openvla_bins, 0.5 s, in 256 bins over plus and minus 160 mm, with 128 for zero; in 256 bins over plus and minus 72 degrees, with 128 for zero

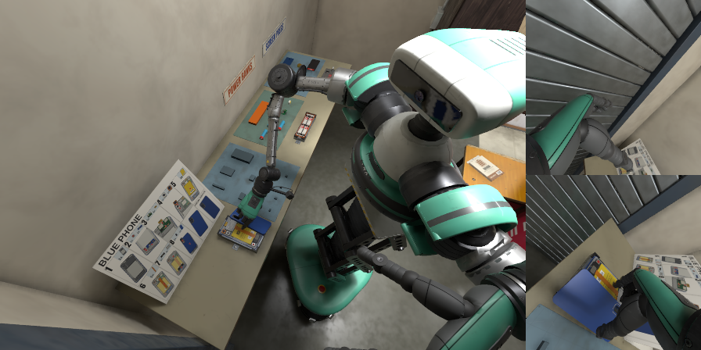R -56 170 1018, -25 46 85, -44 73 -52, 55, tips 15 -2 125, 15 93 127, 6 43 75, -10 40 66, -22 39 60. L 100 140 281, -81 -12 58, 47 -72 51, 96, tips 15 12 123, 21 -106 124, 4 -106 125, -13 -107 122, -28 -104 102. Base. Camera 1000, -2 -55 -83

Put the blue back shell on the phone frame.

132 121 130 105 132 124 148 128 128 128 128 128 128 128 128 128 128 128 128 128 128 128 128 128 128 128 128 128 255 128 128 128 128 128 128 128 128 128 128 128 128 128 128 128 128 128 128
